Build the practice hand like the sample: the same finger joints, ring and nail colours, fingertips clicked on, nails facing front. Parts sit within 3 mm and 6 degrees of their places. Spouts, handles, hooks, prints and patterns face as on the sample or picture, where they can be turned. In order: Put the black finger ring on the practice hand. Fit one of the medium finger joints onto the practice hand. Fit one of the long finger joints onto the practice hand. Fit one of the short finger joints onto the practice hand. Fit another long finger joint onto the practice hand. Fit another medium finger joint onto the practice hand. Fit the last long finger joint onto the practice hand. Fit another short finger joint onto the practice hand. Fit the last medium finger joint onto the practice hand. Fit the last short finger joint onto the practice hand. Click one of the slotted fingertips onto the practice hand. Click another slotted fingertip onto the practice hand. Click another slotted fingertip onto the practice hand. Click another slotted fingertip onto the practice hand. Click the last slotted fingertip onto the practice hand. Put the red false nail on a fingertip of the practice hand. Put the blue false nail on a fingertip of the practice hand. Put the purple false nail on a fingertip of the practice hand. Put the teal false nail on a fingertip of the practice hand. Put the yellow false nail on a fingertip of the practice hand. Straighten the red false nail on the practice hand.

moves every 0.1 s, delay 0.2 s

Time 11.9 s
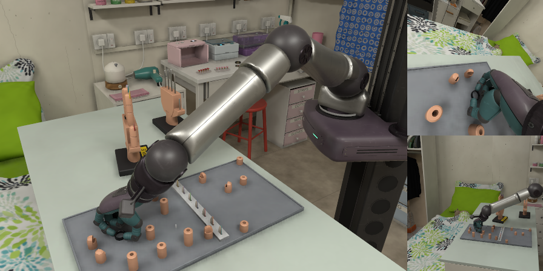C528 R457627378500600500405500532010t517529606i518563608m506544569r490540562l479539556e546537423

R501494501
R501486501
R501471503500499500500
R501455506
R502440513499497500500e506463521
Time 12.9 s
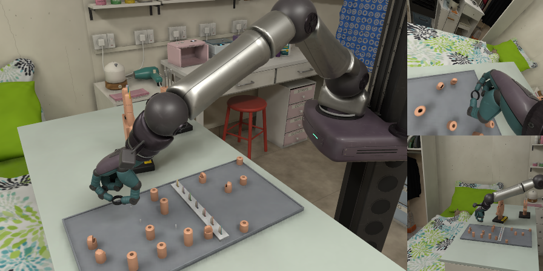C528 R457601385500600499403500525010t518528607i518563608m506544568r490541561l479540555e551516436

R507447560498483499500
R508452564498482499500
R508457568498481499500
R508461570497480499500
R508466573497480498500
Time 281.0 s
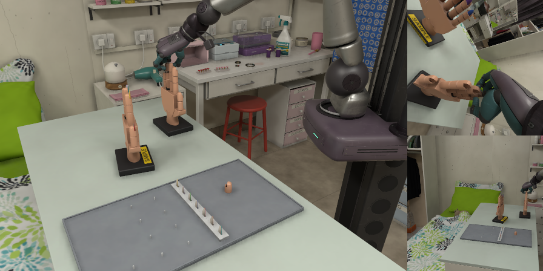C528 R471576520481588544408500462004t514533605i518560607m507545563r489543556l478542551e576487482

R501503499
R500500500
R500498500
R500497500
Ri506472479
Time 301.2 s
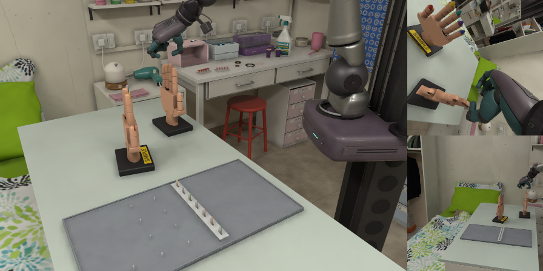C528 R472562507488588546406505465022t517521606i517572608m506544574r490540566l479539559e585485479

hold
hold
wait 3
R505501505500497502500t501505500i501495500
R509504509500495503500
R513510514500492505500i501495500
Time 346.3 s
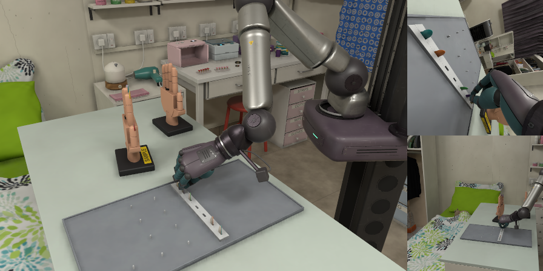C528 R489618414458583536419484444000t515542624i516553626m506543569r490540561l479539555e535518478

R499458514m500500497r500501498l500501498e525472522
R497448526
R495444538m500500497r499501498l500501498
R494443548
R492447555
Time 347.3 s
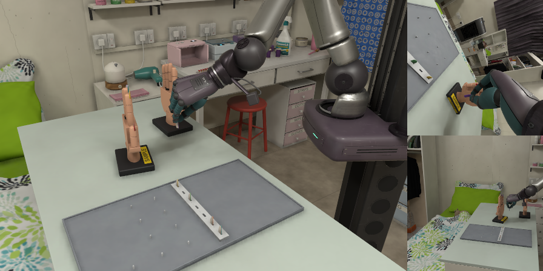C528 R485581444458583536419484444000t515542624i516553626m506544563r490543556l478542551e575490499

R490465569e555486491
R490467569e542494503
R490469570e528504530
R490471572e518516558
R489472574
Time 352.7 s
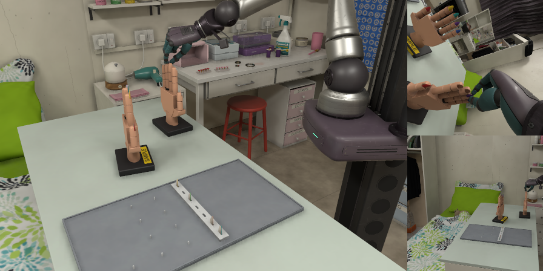C528 R474568518455582536415474454002t515535624i516560625m507544565r490541557l478540552e600496526

Rl500499505
Rm500500505r500500502
Rr500500502
Rm500500502r500500502
Rr500500502
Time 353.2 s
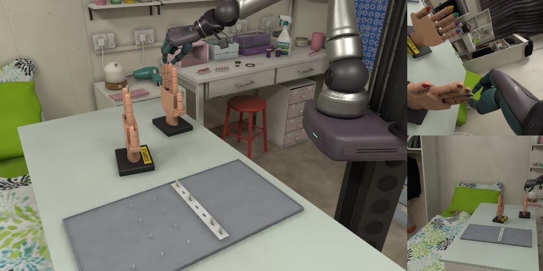C528 R474568518455582536415474454004t515533624i516561625m507543573r490540563l478539559e600496526

Rr500500502
Rr500500502
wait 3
R501491497
R502482493
R506477480499499499500
R511478465498499498500
R515485447497498497500e507488481
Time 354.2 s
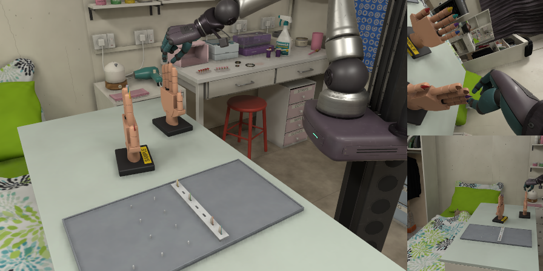C528 R474565517455582536415474454004t515533624i516561625m507543574r490540566l478539559e602497527

R518493435496498496500e505482469
R520501428495498496500e502480462
R521505426495498496500e500479456
R521509426495497496500e499480453
R521512426495497495500e498481451
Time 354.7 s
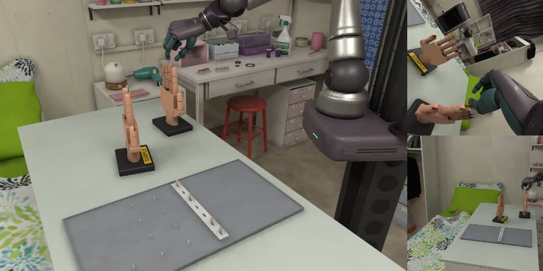C528 R479561497458585531415475453004t515533624i516561625m507543574r490540566l478539559e604492519

R521514427495497495500e497484448
R520515428495498496500e497486448
R518515436496498496500e498490451
R516514445496498497500e498493458
R514512452496498497500e495497472
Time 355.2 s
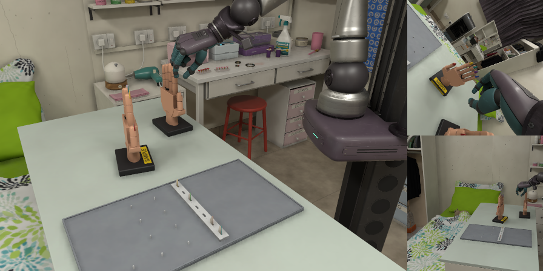C528 R487565467462589524415477452004t515533624i516561625m507543574r490540566l478539559e603485498

R514512454496498497500e487499491
R514514453497498497500e477503508
R514515451497498497500e467505515
R515518445496498497500e456508516
R516521438496498497500e445511511
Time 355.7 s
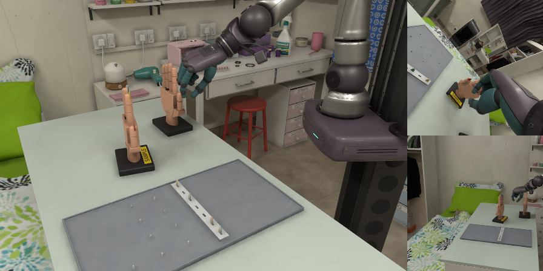C528 R494572443466592518416479451004t515533624i516561625m507543574r490540566l478539559e597484490

R518525433496498496500e436516504
R519527430496498496500e432520494
R520529431496498496500e432523484
R520531431495497496500e434526475
R520534433495497496500e438530467
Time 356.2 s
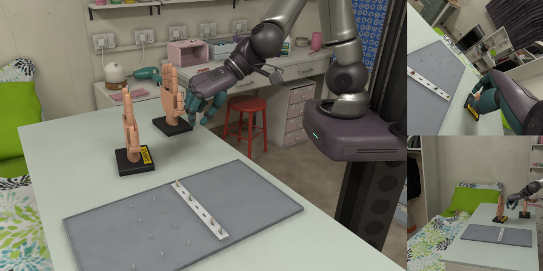C528 R500581418471595512416480450004t515533624i516561625m507543574r490540566l478539559e572490491

R519536434495497496500e442533460
R519541438496498496500e447536455
R517544442497498497500e453539452
R515545453497498498500
R511543466
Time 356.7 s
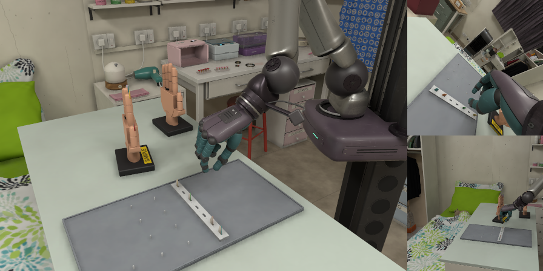C528 R507596390476597506416482448004t515533624i516561625m507543574r490540566l478539559e549503476

R507536481498499499500
R504527491
R502516497
hold
R501502501
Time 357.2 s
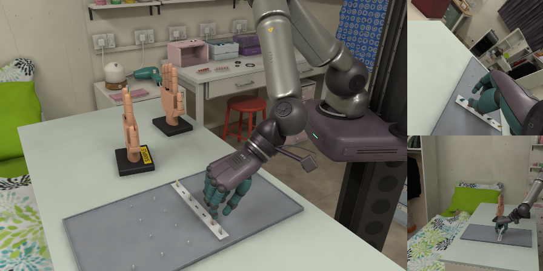C528 R511612379478598503417483447004t515533624i516561625m507543574r490540566l478539559e540513465

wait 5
R501499502
hold
hold
hold
hold
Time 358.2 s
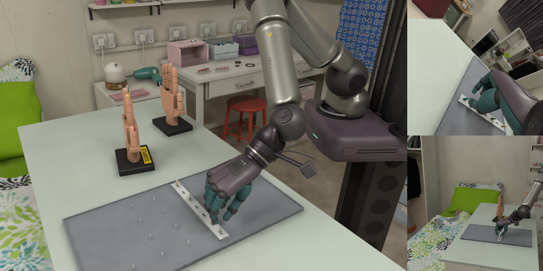C528 R511613379478598503417483447004t515533624i516561625m507543574r490540566l478539559e540514465

hold
hold
R500504502
R500509502500499500500
R500513502
R501514501
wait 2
R501501501
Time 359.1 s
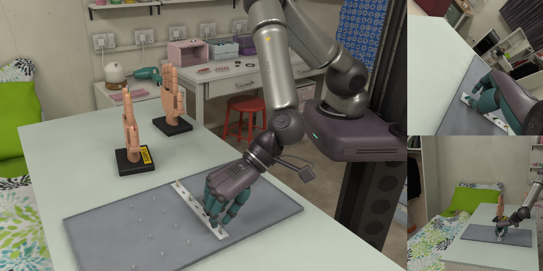C528 R510617379478598503417483447004t515533624i516561625m507543574r490540566l478539559e538516464

Rt500504500i500496500
hold
Ri500496500
Rt500503500i501495500
Rt500503500
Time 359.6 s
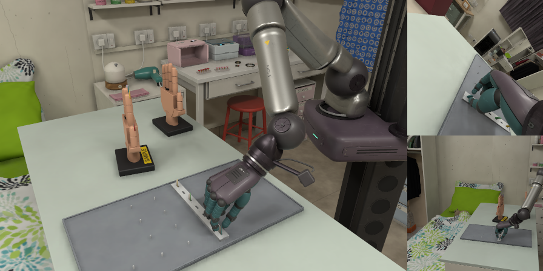C528 R511618379478598503417483447000t515536624i516558625m507543574r490540566l478539559e538516464

Rt500503500i501495500
Rt500503500i500496500
Rt500504501
Rt500501500i500497499
Rt500505498i501493497m500500498r500500499l501500499
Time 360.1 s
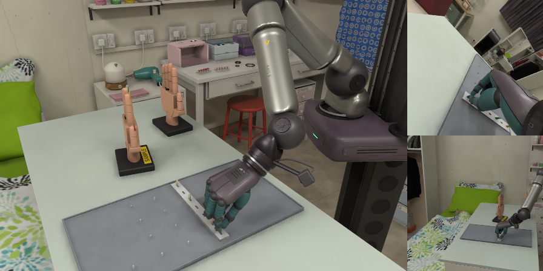C528 R511618379478598503417483447000t515539624i516553626m507543574r490540566l478539559e538516464

Rt501508496i502490496m500500497r500500497l501501497
Ri501492496m500500497
Rt501510497i501491497m500500497r500500497
Rm500500497r500500497l501500498
Rm500500497l500500498
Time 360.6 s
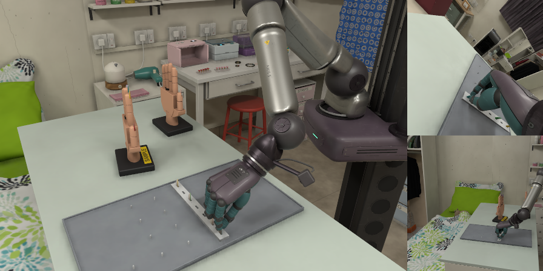C528 R510618379478598503417483447000t515540624i517552625m507543571r490540563l479540557e538516464

Ri502490497m500500497r500500497l500500498
Rm500500497r500500497l500500498
R501495501
R501488501m500500497r500501498l500501498
R500478503
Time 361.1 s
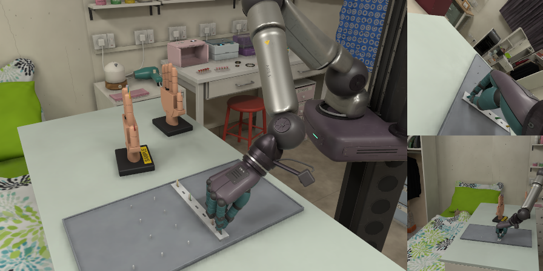C528 R511618379478598503417483447000t515540624i517551626m507543566r490540559l479540554e538516464

R499467507e513481516
R497457517i501492497m500501499r499501499l500501499e520473527
R493449531e529466539
R490446544e539461549
R487447554t502511496m500501499r500501499
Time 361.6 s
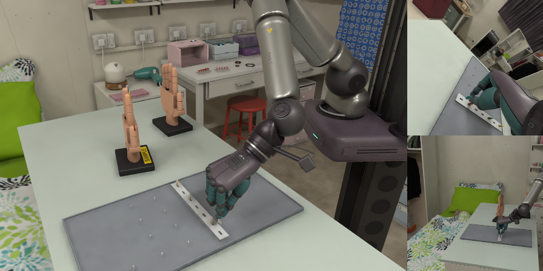C528 R510607382478598503417483447000t515539625i517550625m507544564r490541557l478541552e544508472

R485452561
R485456565
R484460567e562472543
R484463567e559479539
R484466567i500495498r500501499e551488540
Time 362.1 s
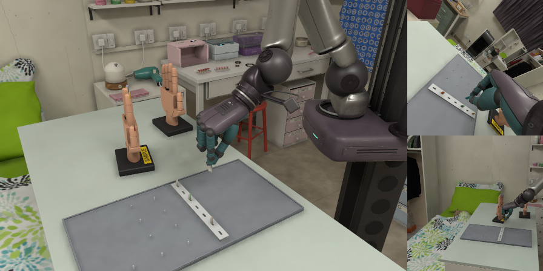C528 R505589402478598503417483447000t515539625i518549625m507545563r490542556l478542551e561495488

R483468568e541497545
R483469570e530509556
R482470572e521520566
R482471574e515530572
R482472575e513537572
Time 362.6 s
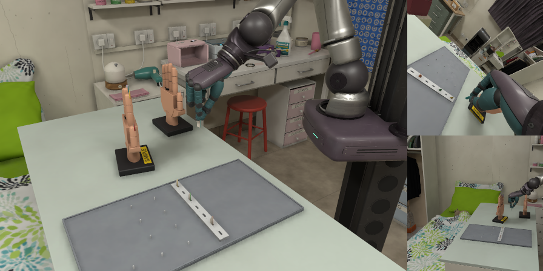C528 R498575428478598503417483447000t515538625i517549625m507545562r490543556l478542551e581490506

R482473575
R482475575
R481476575
R481478575e511541545
R482480575e509541539
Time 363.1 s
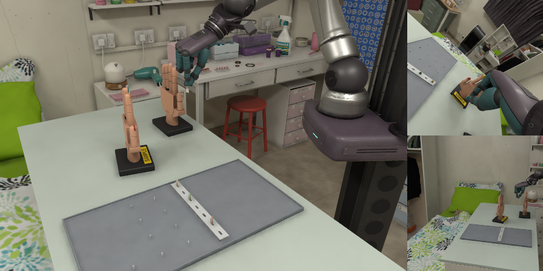C528 R491564458478598502417483447000t515539625i517549625m507545562r490543556l478542551e587504534

R482482576
R482485576
R482488576
R482492572e500531520
R485499563
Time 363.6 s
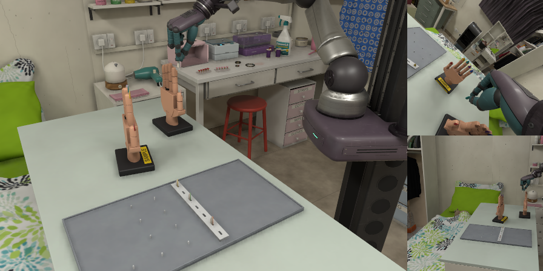C528 R483556489478598502417483447000t515539625i517549625m507545562r490543556l478542551e591520549

R488506549
R493512531
R497513515
R500510505t503512496i501496499
hold
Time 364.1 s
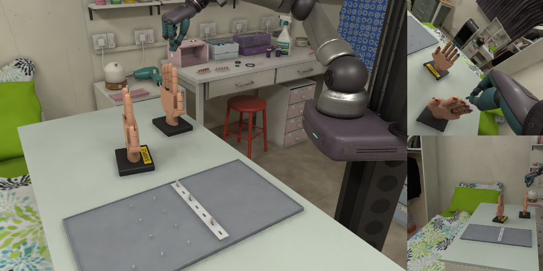C528 R477557514478598502417483447000t515539625i517549625m507545562r490543556l478542551e591531556

hold
Rt503512496i501493498
R501499499
hold
hold
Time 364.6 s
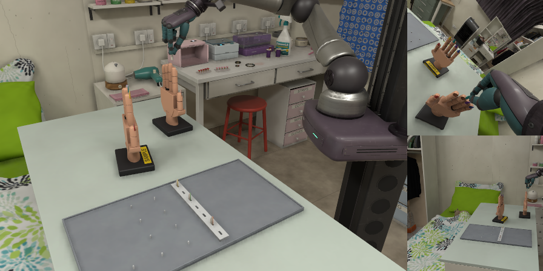C528 R476559514478598503417483447000t516540624i517552626m507545562r490543556l478542551e591532556

R501499498
R501499497
hold
hold
hold
hold
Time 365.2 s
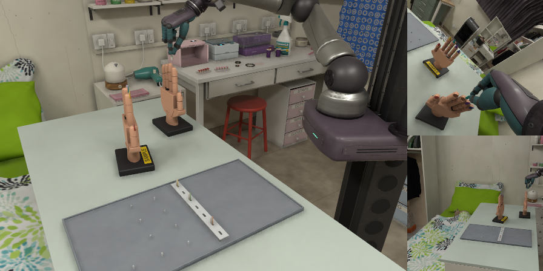C528 R476559514478598503417483447000t516541624i517552626m507545562r490543556l478542551e591531556

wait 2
R502501500497505502500
R503502501495511505500
R504504502493516507500
R505504503493517508500e526488497
R504506501494514506500
R502508500
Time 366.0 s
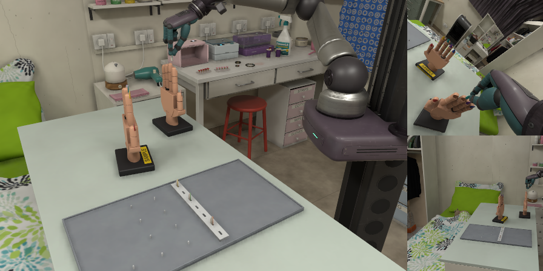C528 R477560514473596500412475460000t516541624i517552626m507545562r490543556l478542551e597528555

R500509498498504502500
R499510498
R499510498501500500500
R499510499502499498500
R500509499503498497500
